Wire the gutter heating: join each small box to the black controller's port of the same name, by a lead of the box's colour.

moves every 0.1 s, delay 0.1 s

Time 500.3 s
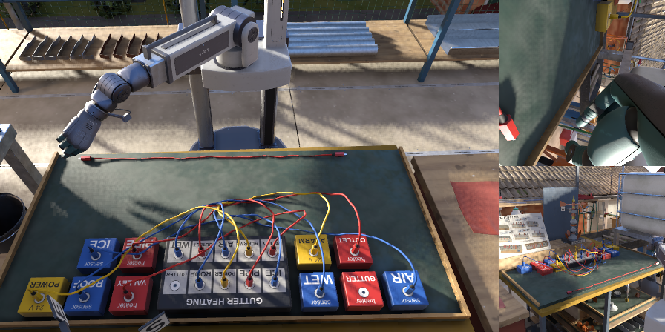C550 R370689427421561499503503400006t515530621i515566623m507536586r491531578l482532570e422657476

B492506500
hold
hold
hold
hold
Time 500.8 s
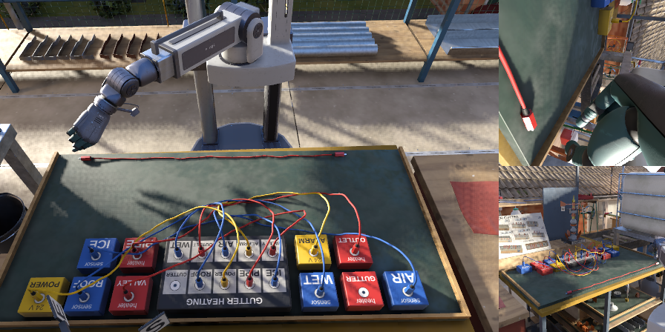C550 R372690430421561500503503400006t515530621i515566623m507536586r491531578l482532570e424657478

hold
hold
R501516500
R503531502
R503534502
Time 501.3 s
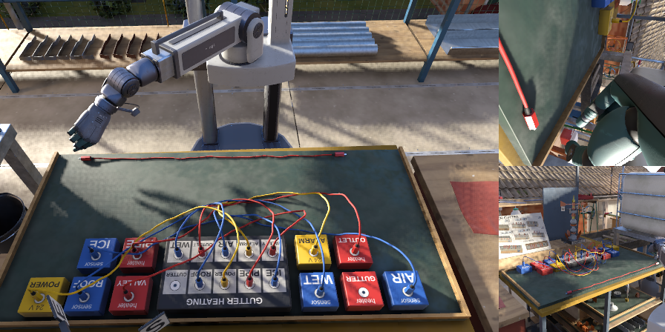C550 R372694431421561499503503400006t515530621i515566623m507536586r491531578l482532570e424662478

R502528501
R501519500
R501512499
R500507499
R500504499
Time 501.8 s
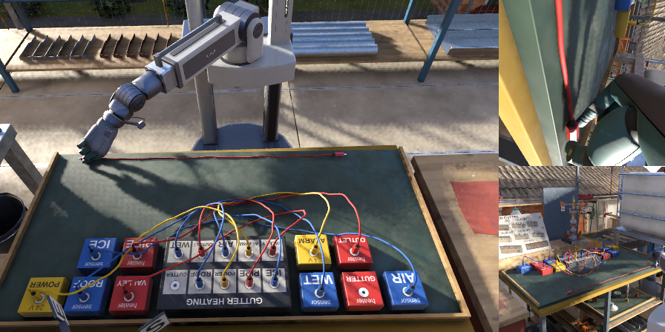C550 R373706432421561499503503400006t515530621i515566623m507536586r491531578l482532570e425670479

R500503499
R500502499
R500502499t501499501
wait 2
R500503499t501502500i501496499
Rt501505500i501495499
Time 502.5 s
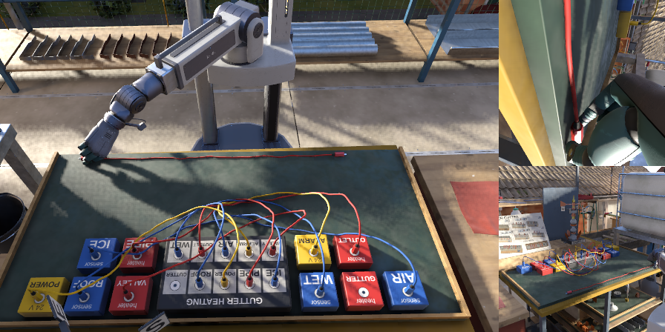C550 R373706432420561499503503400006t514530622i515566623m507536586r491531578l482532570e425671479

Ri501497500
Rt501505500i500499500
R500504500t501505500i500498500
Rt501505500i500496500
Rt502505499i501495499
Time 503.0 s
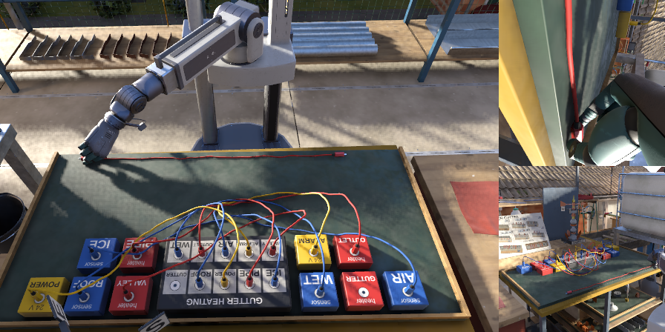C550 R373707432420560499503502400002t513534623i515566623m507536586r491531578l482532570e425671479

Rt502506499
Rt502506499
Ri500498500
Rt502501499i500502500
Rt503513495i502489498m500499499r500500498l501500499
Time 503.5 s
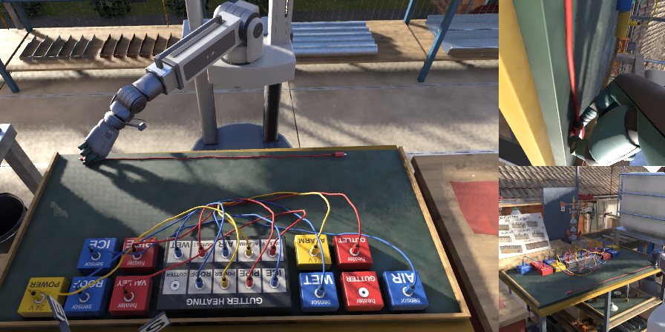C550 R373707432420560499503502400000t514538622i515566623m507536586r491531578l482532570e425671479

Rt505526487i504475492m500498496r500499496l501499497
R500503499t506533481i507464486l502499496
R500502499i507464485m500498496r500499496l502499496
R500501500t505529483m500498496r500499496l502500496
R500500500m500498496r500499496l501500496
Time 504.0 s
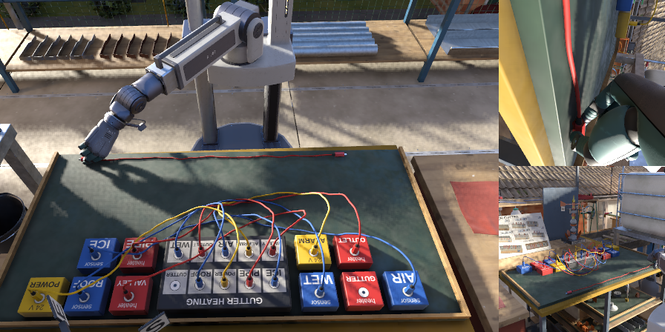C550 R373706431420561499503502400000t515542620i516564622m507536583r492530573l483531565e425671479

R500498500m500498496r500499496l501499496
R500496500501500500500t504527484i505471488m500499496r500499496l501499496
R500494499t502520490i503479493m500499496r500499496l501500496
R501492499t501513495i502487497m500499496r500499496l500500497
R502488499m500499496r500499496
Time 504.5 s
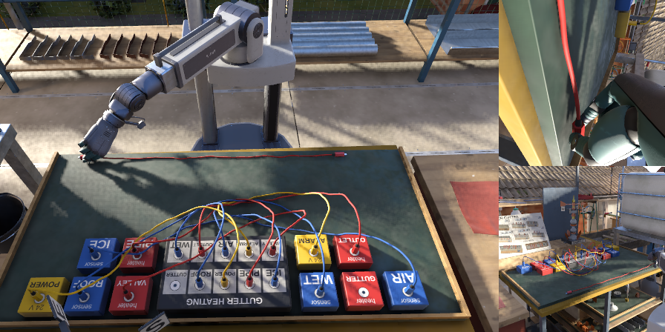C550 R373704432421561500503503400000t515541621i516564622m506535579r492528568l484530558e425668479

R502487499m500499496r500500496l500501499
R502492499m500499496
R501497499t501515493i502485496m500499496
Rt501515494m500499496r500501498
hold
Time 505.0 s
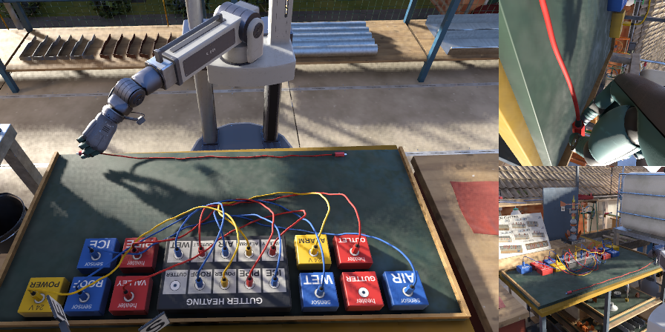C550 R374700432421561500503503400000t514540621i516564622m507533573r492528565l483531556e425665479

Rm500499497r500501498
hold
R502498499
R508490497500501498500
R515481493500501496500
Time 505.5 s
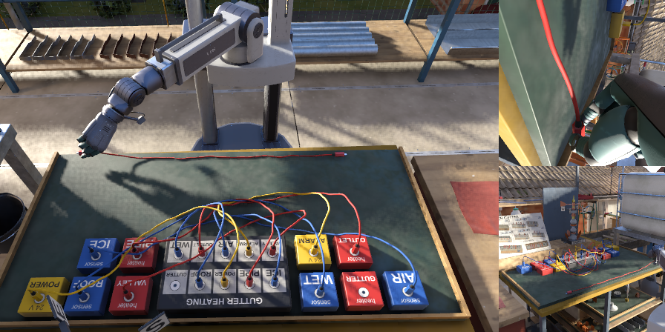C550 R375698431421562500503503400000t514540622i516563622m507533570r492529564l483531556e426663478

R524478487500502491500
R532478480500503487500
R538478473500503483500
R541479469499504479500t503517492i503483495
R543480467499504478500t503520490i503480494
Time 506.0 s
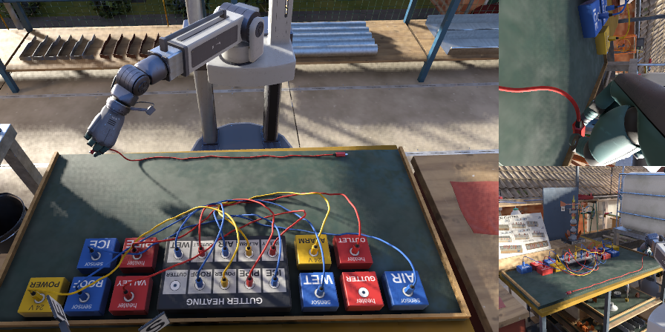C550 R394687420440580504498503400000t514540622i516563622m507533570r492529564l483531556e433647467

R543480467499504478500t504524488i504476492
R543480468498504477500t504526486i504472490
R542480468497504477500t505529484i503468487
R542481468497504478500t509531481i500467484
R542482468497504478500t512531481i504466485
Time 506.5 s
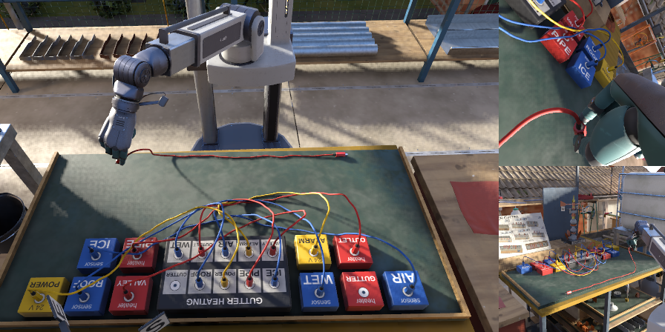C550 R419676403478597504491502400000t510542621i516562622m506533570r492529564l483531556e439632451

R542482468497504477500i506467485
R542482469497504478500
R536485473496503481500
R529489478496503484500
R521492483497502488500
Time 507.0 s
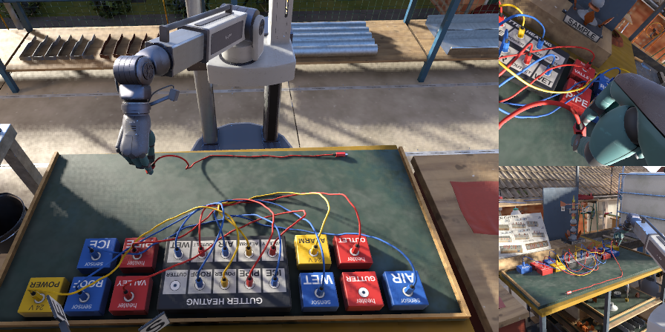C550 R442668389514599499484502401000t512541621i516562622m507533570r492529564l483531556e443625439

R514494488498501492500t510533480i506468486
R507497494499501495500t509530482i505471488
Rt507523489i503480494r499500498l500500499
Rt505515494i501488497
Ri501487497l501500500
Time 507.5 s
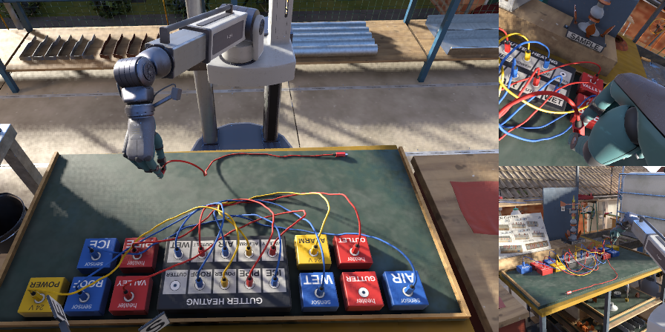C550 R446666386522597498483502401000t517541622i515564622m507532570r492529563l483531555e443624437

Rt502514494i502485496r500500499l501500501
hold
hold
R499501499
hold
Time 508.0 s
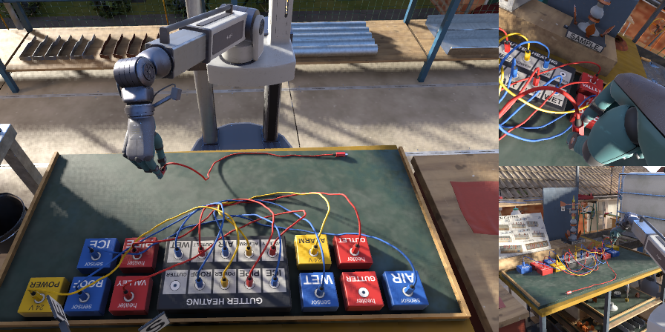C550 R446666386522597498483501401000t517540622i516563622m507532570r492529563l483531555e443624437

hold
R500500500t500515493
hold
B503498500
B511492500
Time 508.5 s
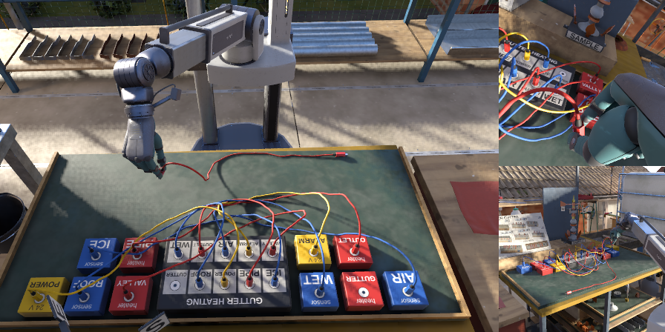C550 R445666386522597498483501401000t516540622i516563622m507532570r492529563l483531555e443625437

B523483500
B534475501
B541469501
B545466501
Rt500514494 B546466501
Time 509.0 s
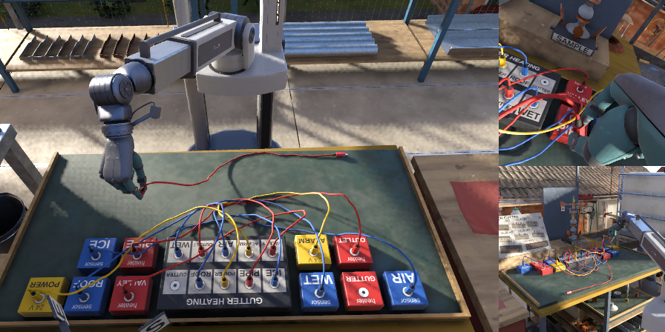C550 R433666365522597498483501401000t516540622i516563622m507532570r492529563l483531555e430625417

B543469501
B537473501
B528479500
B517488500
hold
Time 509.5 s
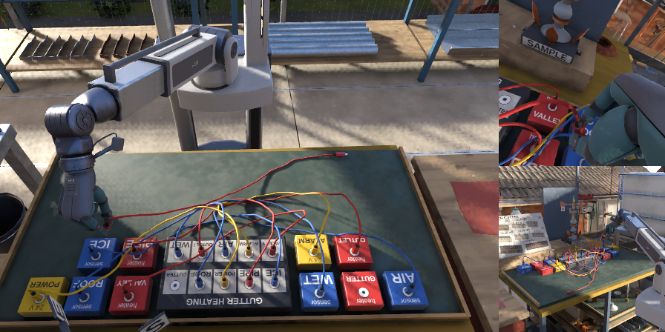C550 R421667346522597498484502401000t514540622i516563622m507532570r492529563l483531555e419625398

hold
hold
hold
hold
hold
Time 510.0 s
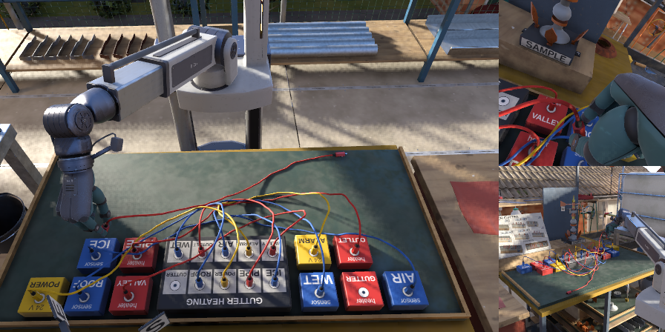C550 R422666347522597498484501401000t514540622i516563622m507532570r492529563l483531555e419625398

hold
R509498494499501496500
R518496488498502492500
R525496484498502488500
R530498481497502485500
R535504477496503483500t503516493i503483495l500500502
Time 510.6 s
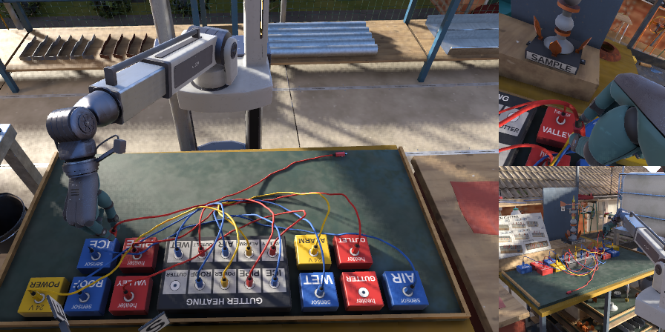C550 R431665342535593495481501402000t514540622i516563622m507532570r492529563l483531555e422626394

R537512475495504482500t503519491i503479494
R531525479496503484500t504523489i504476492
R522537484497502488500t504526486i505472490
R512539491498502493500t505529484i506469488
R504534496499501497500t506532481i507466485
